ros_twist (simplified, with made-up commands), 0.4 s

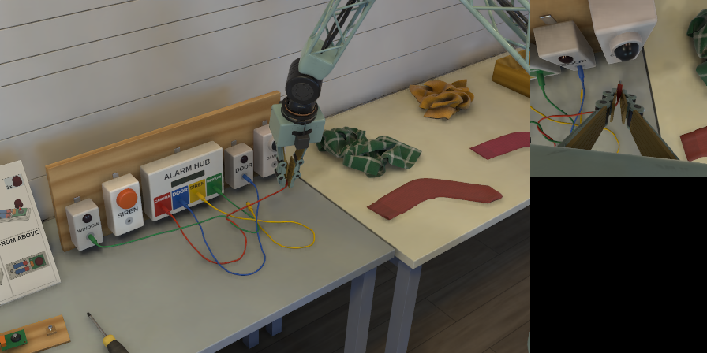R 283 -793 72, -5 -23 -97, -94 33 -3, 9. Camera 1257 413 1127, -50 -66 -56, -80 59 1

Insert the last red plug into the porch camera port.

twist: {linear: {x: -0.054, y: -0.036, z: -0.003}, angular: {x: -0.07, y: 0.09, z: 0.63}}
gripper: {position: 0.000}
